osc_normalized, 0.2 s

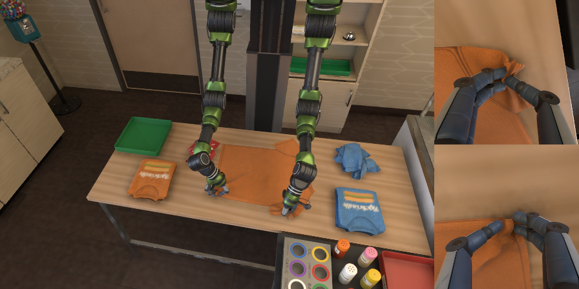R 666 -143 16, 0 -1 -100, -3 -100 1, 15, tips 0 -15 141, 12 18 144, -12 18 144. L 698 192 16, -2 1 -100, 87 -49 -2, 0, tips 0 6 141, 12 -8 144, -12 -7 144. Base. Camera 1407 96 1190, -66 -19 -73, -22 97 -6

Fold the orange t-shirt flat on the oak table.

[0.001, 0.013, 0.001, -0.011, 0.001, 0.001, 1.00, 0.000, 0.060, -0.025, 0.000, -0.058, -0.024, 0.000, -0.054, -0.024, 0.000, 0.000, 0.000, 0.000, 0.000, 0.000, 1.00, 0.000, 0.000, 0.000, 0.000, 0.000, 0.000, 0.000, 0.000, 0.000, 0.000, 0.000, 0.000]
